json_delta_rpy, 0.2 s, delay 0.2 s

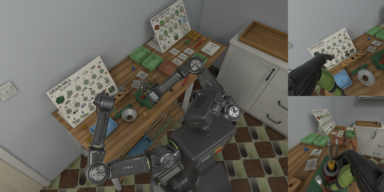R 515 -23 120, 56 12 -82, 21 -98 0, 53, tips 15 0 125, 15 92 125, 6 44 75, -10 40 66, -21 39 60. L 442 301 302, 4 -23 -97, -98 -17 0, 96, tips 14 19 120, 22 -117 119, 4 -120 123, -10 -40 66, -22 -39 59. Base. Camera -218 490 1287, 49 -31 -81, -55 -83 -1

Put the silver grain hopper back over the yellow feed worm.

{"right": {"position": {"x": -28.9, "y": -9.9, "z": 12.2}, "rotation": {"roll": 0.0, "pitch": 0.0, "yaw": 0.6}}, "left": {"position": {"x": 3.2, "y": -22.3, "z": -36.1}, "rotation": {"roll": 2.5, "pitch": 0.7, "yaw": 0.9}}}
